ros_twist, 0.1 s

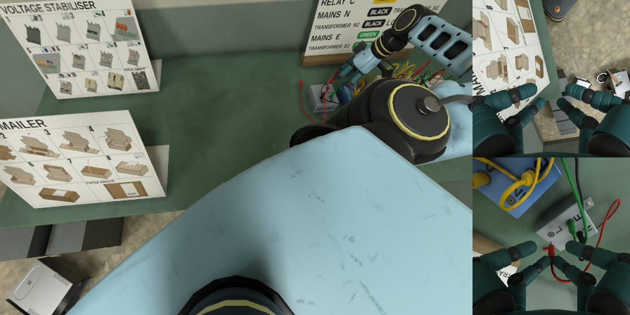R 245 -658 108, 33 11 -94, -27 96 2, 33, tips 19 -24 109, 19 24 109, -19 9 129, -19 -8 129. L 459 329 326, 0 0 -100, -67 74 0, 32, tips 19 24 109, 19 -24 109, -19 -17 131, -19 17 131. Base. Head -40 68. Camera 96 -38 598, 29 -24 -93, -64 -76 0

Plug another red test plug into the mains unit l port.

right_twist: {linear: {x: -0.006, y: 0.002, z: -0.035}, angular: {x: -0.05, y: 0.28, z: 0.00}}
right_gripper: {position: 0.033}
right_thumb: {thumb_x: 0.000, thumb_y: 0.000, thumb_z: 0.000}
right_index: {index_x: 0.000, index_y: 0.000, index_z: 0.000}
right_middle: {middle_x: 0.000, middle_y: 0.000, middle_z: 0.000}
right_ring: {ring_x: 0.000, ring_y: 0.000, ring_z: 0.000}
left_twist: {linear: {x: 0.000, y: 0.000, z: 0.000}, angular: {x: 0.00, y: 0.00, z: 0.00}}
left_gripper: {position: 0.032}
left_thumb: {thumb_x: 0.000, thumb_y: 0.000, thumb_z: 0.000}
left_index: {index_x: 0.000, index_y: 0.000, index_z: 0.000}
left_middle: {middle_x: 0.000, middle_y: 0.000, middle_z: 0.000}
left_ring: {ring_x: 0.000, ring_y: 0.000, ring_z: 0.000}
cmd_vel: {linear: {x: 0.000, y: 0.000}, angular: {z: 0.00}}
head: {pan: 0.00, tilt: 0.00}
